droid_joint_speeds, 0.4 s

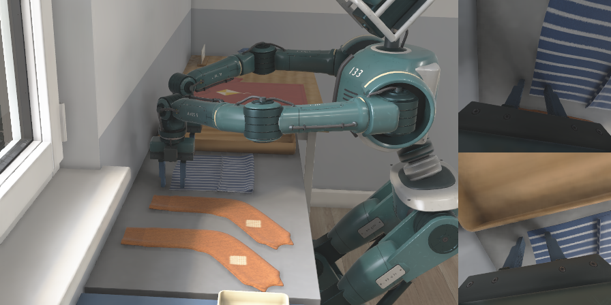R joints 89 17 -98 61 -87 83 -45, 575 -105 773, -1 0 -100, -100 0 1, 40. L joints 88 17 -97 61 93 -82 -45, 576 106 773, 0 -1 -100, -100 -1 0, 40. Torso joints 254. Base. Camera 373 1614 1461, 3 -93 -37, -100 -5 3

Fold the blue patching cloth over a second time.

[0.04, 0.07, 0.00, 0.16, 0.00, 0.02, 0.09, 0.98, 0.02, 0.07, 0.02, 0.13, 0.01, -0.02, 0.06, 0.99, -0.001, 0.000, 0.000, 0.000]
